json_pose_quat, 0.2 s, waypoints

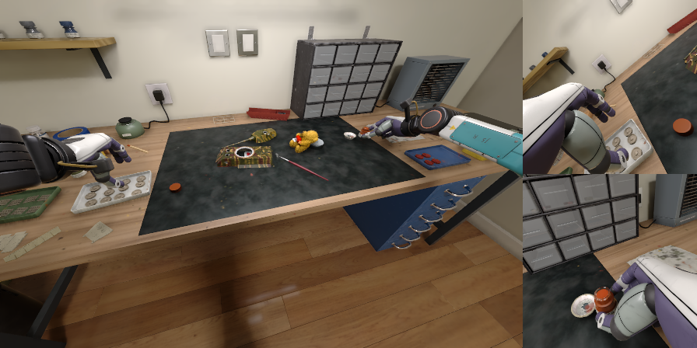R 700 -535 34, 48 54 -69, 75 -66 0, 6, tips 15 30 123, 15 71 123, 7 33 70, -8 29 64, -17 31 57. L 551 235 102, 34 2 -94, -94 -5 -34, 50, tips 15 -15 122, 24 -80 123, 6 -80 123, -8 -31 78, -19 -32 70. Camera 186 -17 356, 74 -15 -66, -20 -98 0
{"right": {"position": [0.700, -0.535, 0.034], "rotation": [0.161, -0.838, -0.376, -0.361], "gripper": 0.006, "thumb": [0.015, 0.030, 0.123], "index": [0.015, 0.071, 0.123], "middle": [0.007, 0.033, 0.070], "ring": [-0.008, 0.029, 0.064], "little": [-0.017, 0.031, 0.057]}, "left": {"position": [0.551, 0.235, 0.102], "rotation": [0.126, -0.716, 0.676, -0.120], "gripper": 0.050, "thumb": [0.015, -0.015, 0.122], "index": [0.024, -0.080, 0.123], "middle": [0.006, -0.080, 0.123], "ring": [-0.008, -0.031, 0.078], "little": [-0.019, -0.032, 0.070]}}

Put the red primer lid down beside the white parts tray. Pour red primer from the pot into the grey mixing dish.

{"right": {"position": [0.701, -0.537, 0.034], "rotation": [0.160, -0.839, -0.375, -0.361], "gripper": 0.000, "thumb": [0.016, 0.042, 0.119], "index": [0.017, 0.060, 0.121], "ring": [-0.009, 0.029, 0.063], "little": [-0.016, 0.031, 0.058]}, "left": {"thumb": [0.014, -0.015, 0.122], "ring": [-0.009, -0.031, 0.078], "little": [-0.018, -0.032, 0.071]}}
